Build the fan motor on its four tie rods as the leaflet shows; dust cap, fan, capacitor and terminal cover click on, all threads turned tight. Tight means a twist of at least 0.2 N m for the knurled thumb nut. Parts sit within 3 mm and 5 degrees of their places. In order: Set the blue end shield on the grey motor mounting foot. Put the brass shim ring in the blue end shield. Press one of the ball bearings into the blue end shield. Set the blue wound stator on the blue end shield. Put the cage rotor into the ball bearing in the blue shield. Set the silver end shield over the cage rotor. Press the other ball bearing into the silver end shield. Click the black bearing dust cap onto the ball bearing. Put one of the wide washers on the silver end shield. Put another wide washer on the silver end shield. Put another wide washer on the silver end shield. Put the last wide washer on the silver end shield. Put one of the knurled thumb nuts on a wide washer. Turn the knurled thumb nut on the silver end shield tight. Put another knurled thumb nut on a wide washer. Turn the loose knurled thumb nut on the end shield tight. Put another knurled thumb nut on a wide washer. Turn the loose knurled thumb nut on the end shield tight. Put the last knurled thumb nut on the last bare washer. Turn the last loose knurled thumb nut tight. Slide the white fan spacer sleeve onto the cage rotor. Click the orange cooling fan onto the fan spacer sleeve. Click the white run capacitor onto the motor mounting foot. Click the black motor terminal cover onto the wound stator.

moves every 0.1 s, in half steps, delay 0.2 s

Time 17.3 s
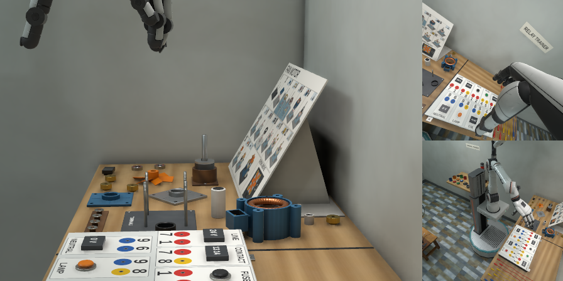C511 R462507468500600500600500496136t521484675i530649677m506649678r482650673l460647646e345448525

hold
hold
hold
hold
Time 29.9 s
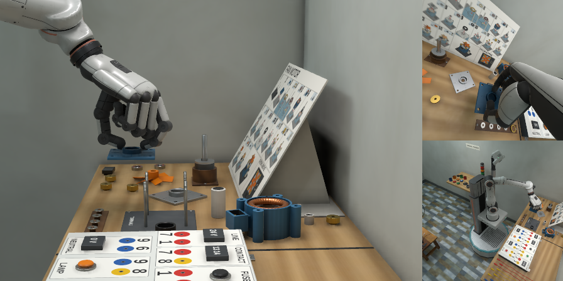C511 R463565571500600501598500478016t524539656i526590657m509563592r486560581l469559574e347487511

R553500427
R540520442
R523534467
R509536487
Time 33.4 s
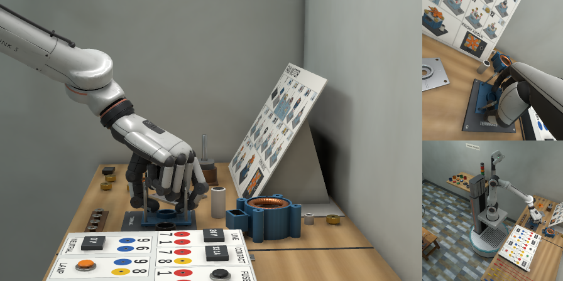C511 R479591549503600497597497475016t524540655i526590658m509563588r486561580l469559573e357486518

Rt504518492m500501500
R501508496
R499508494
R497508493
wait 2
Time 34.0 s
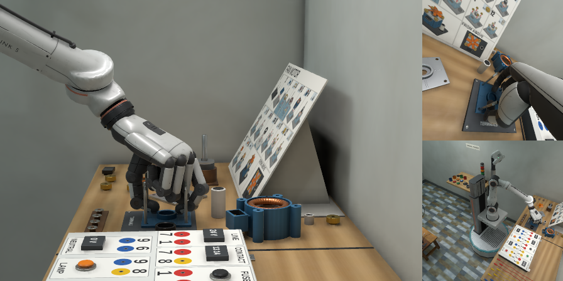C511 R479592549502600497597497476016t524539655i526590657m509564588r486561580l469559573e357486518

R498508492
R500508490
R501508491
hold
R500508493
R499508494
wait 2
Rt502510497i500491497
R500506493t501500500i500499500m500500501
R498504492t500499500i500501500m499500500
R498502492t500498500i500502500m500501500
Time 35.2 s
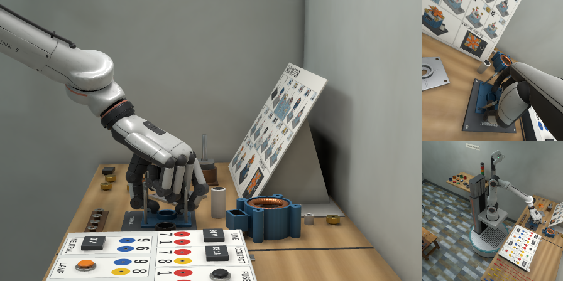C511 R479592549502600497597497476016t524539655i526590657m509564588r486561580l469559573e357486518

Rt499497500i500503500m501500500
R500496493t499497500i500503500m501500500
R498480492t500498500i499505500m500499503r500497504l500499502
R498458492t500500499i498504499m500498513r500496505l501497508
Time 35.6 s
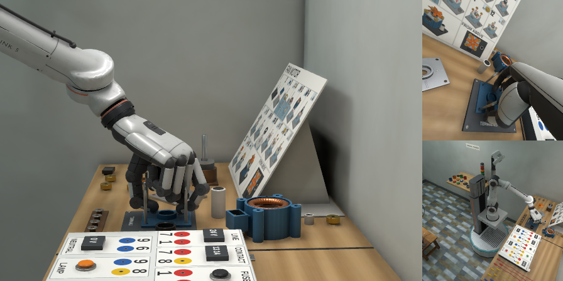C511 R479592550502600498597498475019t524537655i526592657m509564587r486561580l469559573e357486518

R498432492r500498509l500499506
R500416493t501503500i499498499m500501517r500499511l501498509
R501412491506498502500t501505500i500496499m500502509r500500507l501499505
R499422494503488502500t501507498i501493498m500501499r500501499l501500500
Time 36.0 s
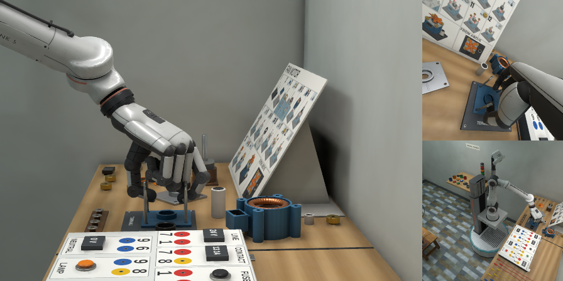C511 R479587550501600498597498475021t523536655i524597657m509560594r486557584l469556578e354486517

R491434492502476501500t500508498i501493498m500499495r500500496l501501496
R483442486502468501500t500498500i500500501m500500502r500500502l501500501
R470458477502466501500i499504502m500500503r500500503l500500503
R458478469502464501500m500501503r500500503
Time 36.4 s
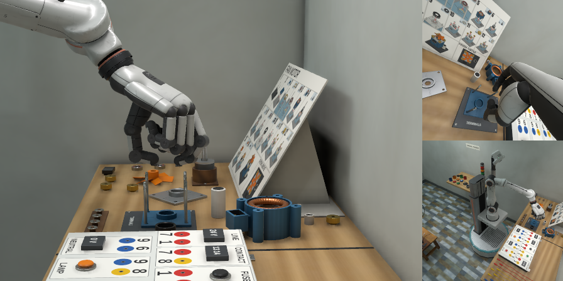C511 R479569548501600500598499481013t525542653i525591655m509562602r486558591l470556582e348487515

R451498461502464501500t500499501l500500501
R451514461500464500500
R453524463500464500500m500500501
R455528466502464501500
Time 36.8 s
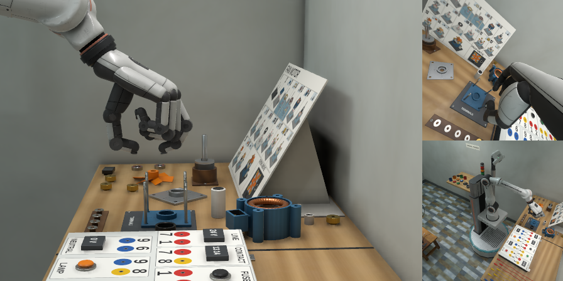C511 R472562543501600500600499508017t524539654i524594657m509561605r486557593l469556584e337488514

R458530466501464503500
R460534467499464502500
R458538469501464503500
R460538470501464503500
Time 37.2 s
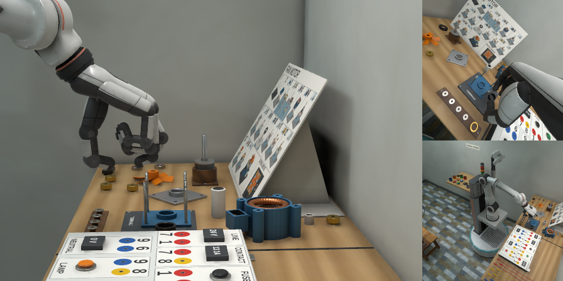C511 R461568535501600500593499537017t524539655i524594657m509561605r486557593l470556584e329490518

R464540470499464502500
R468546473499464502500
R472552478501464503500
R478554482501466503500
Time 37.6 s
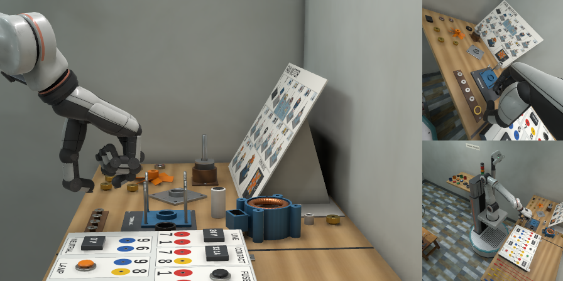C511 R453575529501600500582499558017t524539655i524594657m509561605r486557593l470556584e330490523

R488546489499474502500
R493534495499486502500
R497518498501494503500
hold
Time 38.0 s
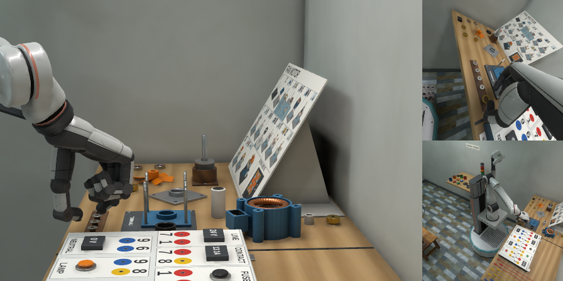C511 R448586525501600500564499576017t524539655i524594657m509561605r486557593l470556584e338488523

hold
R500500500
hold
hold
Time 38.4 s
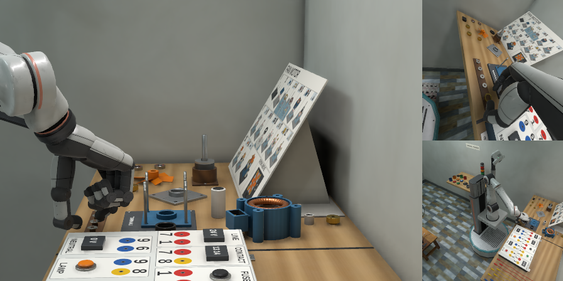C511 R448589524500600501561499579017t524539655i524594657m509561605r486557593l470556584e340488523

hold
R500510500498498499500
R501520503
R501524503
R502520501
hold
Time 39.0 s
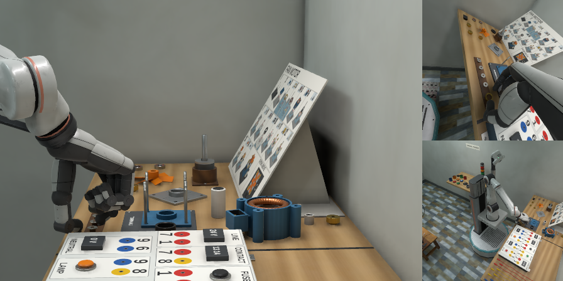C511 R448592525500600500560500580017t524539655i524594657m509561605r486557593l470556584e341488522

hold
hold
R498500499t500505500i501494500
hold
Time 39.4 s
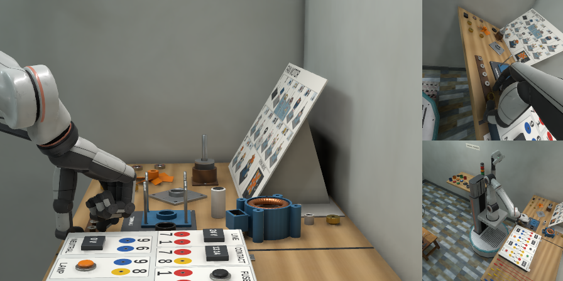C511 R448594525500600500560500580017t524539655i524594657m509561605r486557593l470556584e342487522

Ri501494500
Rt500502500i501494500
Ri501494500
Rt500502500i500494500
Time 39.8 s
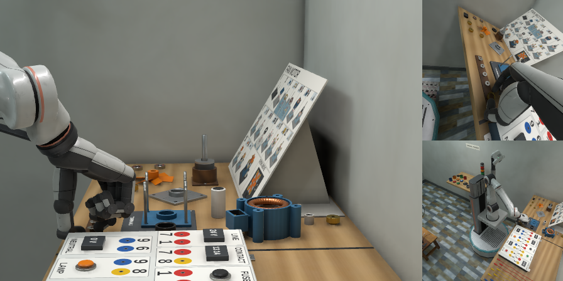C511 R448594525501600500560500580010t525544655i525589657m509561605r486557593l470556584e342488522

Rt500500499i500498499
Rt500504498i500496497m500500496r500500497l501500497
Rt501507496i501493495m500499495r500500496
Rm500500495r500500496l501501496
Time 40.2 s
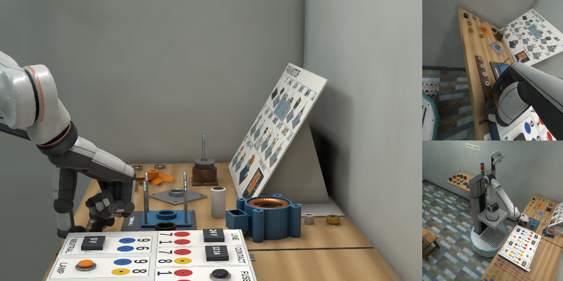C511 R448594525501600500560500580008t524544655i525585658m509561605r486557593l470556584e342488522

R500498500t501508497i502491496m500500495r500500496l501501496
R500494500m500500495r500500496
R500488500500502500500m500500496r500501496l500501497
R498480499500504500500m500500496r499501496l500501497
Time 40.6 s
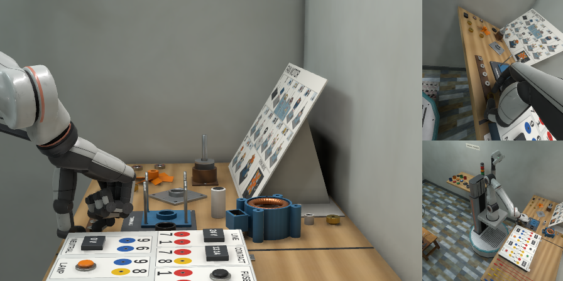C511 R448594525501600500560500580008t525544655i525585657m509561599r486557588l470557580e342488522

R502466501500512500500m500500496r499501496l500501497
R507450505500520500500m500501496r499501496l500501497
R513438509500528500500
R523432516500532500500m500502498r500502498l500501498
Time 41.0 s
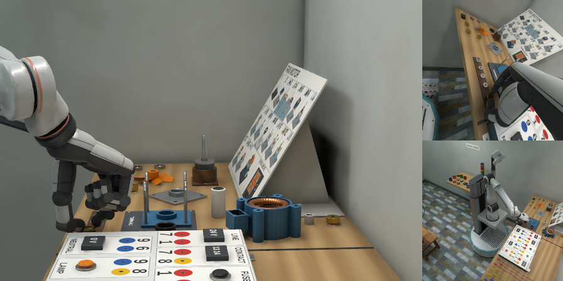C511 R448590525501600500564500577008t525544655i526585657m509561593r486558583l470558575e339488523

R533434526500534500500
R544440531498536499500
R551450535498536499500m500501499r499502499
R555458540501536498500
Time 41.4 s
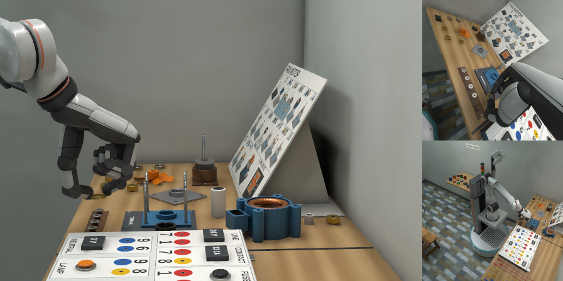C511 R453576529500600500580500560009t525544655i526585657m509563590r486560580l469559573e331490522

R559468545501536498500
R562474548499536497500
R561492545499536497500
R558514543501534496500
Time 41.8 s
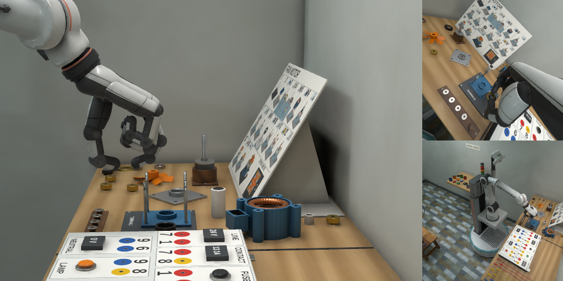C511 R465567537499600500593501537009t525544655i526585657m509564589r485561580l469560572e334489517

R547536535502534497500
R528556522501532498500
R515562510499526497500
R503552502499516497500
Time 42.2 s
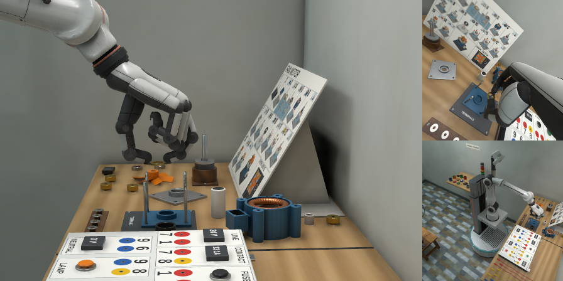C511 R477569547500600500599500511009t525544655i526585657m509564589r485561580l469560572e345487515

R498532499
hold
hold
hold
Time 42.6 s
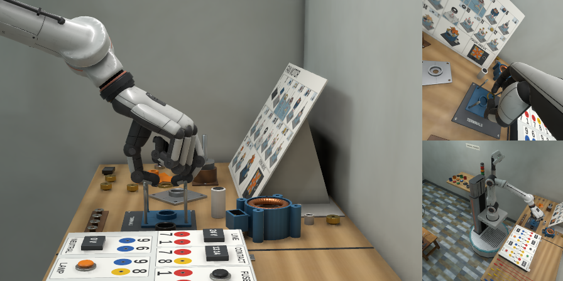C511 R479579548501600500600499498009t525544655i526585657m509564589r485561580l469560572e350487516

hold
hold
R498514499500502500500
R497530501
R497542501
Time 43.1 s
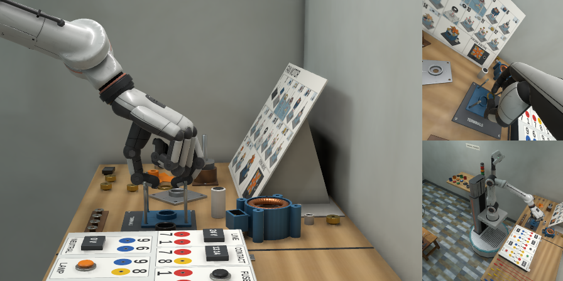C511 R479579548501600500600499498009t525544655i526585657m509564589r485561580l469560572e350487516

R498542499
R498534499
R498524499
R498512499
